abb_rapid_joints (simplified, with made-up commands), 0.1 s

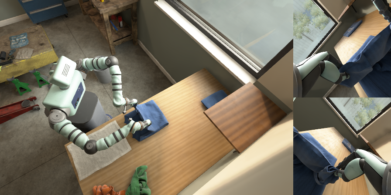R joints 87 47 -66 73 94 -51 22, 687 -97 169, 15 11 -98, 78 59 19, 0, tips 15 25 104, 18 38 104, 4 34 104. L joints 127 29 -113 95 -132 97 -80, 556 50 168, 14 11 -98, -78 -60 -18, 1, tips 14 -25 104, 18 -40 105, 3 -38 106. Torso joints 207. Base. Camera 715 -500 1342, -6 48 -88, 98 17 3
T_ROB_R: MoveAbsJ [86.5,47.3,-65.6,72.8,93.5,-51.5,22.2], v10, fine, tool0;
T_ROB_R: g_MoveTo 0.0;
T_ROB_R: Set_thumb [14.8,25.4,103.9];
T_ROB_R: Set_index [17.8,38.0,104.0];
T_ROB_R: Set_middle [3.9,34.0,103.6];
T_ROB_L: MoveAbsJ [127.0,28.6,-113.3,95.3,-132.1,97.5,-80.2], v10, fine, tool0;
T_ROB_L: g_MoveTo 1.1;
T_ROB_L: Set_thumb [13.9,-25.3,104.2];
T_ROB_L: Set_index [17.8,-39.6,104.6];
T_ROB_L: Set_middle [3.4,-38.4,105.5];
Set_torso [206.8];
Set_base [0.0,0.0,0.0];

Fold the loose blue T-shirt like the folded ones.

T_ROB_R: MoveAbsJ [82.5,51.4,-65.5,79.8,87.4,-46.5,25.3], v300, fine, tool0;
T_ROB_R: g_MoveTo 0.3;
T_ROB_R: Set_thumb [18.9,66.7,79.8];
T_ROB_R: Set_index [12.8,12.0,85.2];
T_ROB_R: Set_middle [5.0,23.1,95.7];
T_ROB_L: MoveAbsJ [126.3,24.8,-113.5,96.5,-135.5,100.3,-76.4], v200, fine, tool0;
T_ROB_L: g_MoveTo 0.6;
T_ROB_L: Set_thumb [19.6,-68.4,78.2];
T_ROB_L: Set_index [13.3,-11.7,85.3];
T_ROB_L: Set_middle [5.2,-23.7,95.8];
Set_torso [204.1];
